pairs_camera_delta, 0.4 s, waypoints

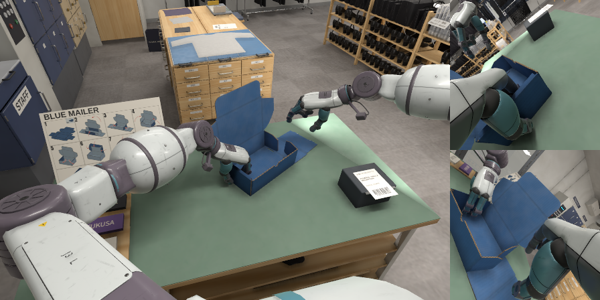R 280 -98 1019, -21 55 81, -93 -36 0, 45, tips 22 13 154, 21 103 155, 9 54 93. L 37 99 966, 3 72 69, -93 28 -25, 17, tips 21 -39 153, 30 -77 154, 6 -77 155. Base. Camera 1535, -3 -77 -64

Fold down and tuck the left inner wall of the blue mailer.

R: position x=+7 y=-7 z=+20 rotation rx=-0.6 ry=-0.6 rz=+0.4 thumb thumb_x=+0 thumb_y=-1 thumb_z=+0 index index_x=+0 index_y=+0 index_z=+0 middle middle_x=+0 middle_y=+0 middle_z=+0 | L: position x=+0 y=+2 z=+1 rotation rx=-0.1 ry=+0.0 rz=+0.0 grip=+1 thumb thumb_x=+0 thumb_y=+0 thumb_z=+0 index index_x=-1 index_y=-2 index_z=+1 middle middle_x=+0 middle_y=+1 middle_z=+0 | base forward=+0 left=+0 turn_left=+0.0
